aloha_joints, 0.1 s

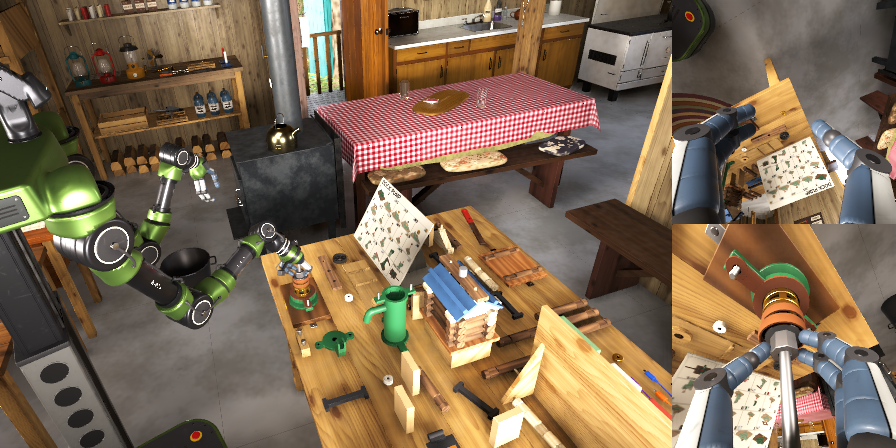R joints -26 21 82 -36 -78 -90, 650 -4 156, 30 23 -92, -56 83 2, 27, tips 0 -22 145, 12 24 146, -12 21 147. L joints 17 13 134 -13 -95 -157, 519 372 375, 29 0 -96, 69 69 21, 62, tips 0 40 145, 12 -39 146, -12 -39 147. Torso joints 719. Base. Camera 77 -1214 1190, 44 72 -54, 83 -56 -7
[0.305, 0.235, 2.344, -0.225, -1.667, -2.734, 0.49, 0.000, 0.040, 0.145, 0.012, -0.039, 0.146, -0.012, -0.039, 0.147, -0.450, 0.368, 1.428, -0.633, -1.359, -1.576, 0.22, 0.000, -0.022, 0.145, 0.012, 0.024, 0.146, -0.012, 0.021, 0.147, 0.719, 0.000, 0.000, 0.000]

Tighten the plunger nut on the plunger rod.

[0.305, 0.237, 2.341, -0.225, -1.666, -2.733, 0.50, 0.000, 0.040, 0.145, 0.012, -0.039, 0.146, -0.012, -0.039, 0.147, -0.540, 0.526, 1.173, -0.798, -1.752, -0.993, 0.09, 0.000, -0.018, 0.144, 0.012, 0.022, 0.146, -0.012, 0.018, 0.146, 0.719, 0.000, 0.000, 0.000]
